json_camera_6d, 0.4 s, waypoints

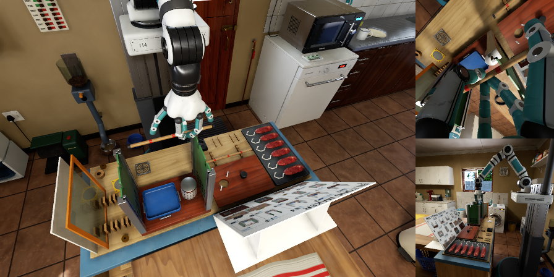R -65 -20 585, -7 64 76, 35 73 -59, 8, tips 0 -12 147, 89 -29 145, 7 10 146, -7 10 146, -89 -29 145. Base. Camera 757, 4 -65 -76
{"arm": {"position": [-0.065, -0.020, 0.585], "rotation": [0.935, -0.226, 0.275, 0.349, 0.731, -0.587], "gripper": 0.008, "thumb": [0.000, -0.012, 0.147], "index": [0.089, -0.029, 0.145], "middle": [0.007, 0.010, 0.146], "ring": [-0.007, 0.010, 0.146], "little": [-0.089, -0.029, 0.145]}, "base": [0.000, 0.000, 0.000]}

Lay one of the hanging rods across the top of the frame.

{"arm": {"position": [-0.100, 0.014, 0.560], "rotation": [0.933, -0.212, 0.290, 0.349, 0.727, -0.591], "gripper": 0.000, "thumb": [0.000, -0.003, 0.142], "index": [0.089, -0.029, 0.145], "middle": [0.003, 0.004, 0.142], "ring": [-0.003, 0.004, 0.143], "little": [-0.090, -0.029, 0.145]}, "base": [0.000, 0.000, 0.000]}
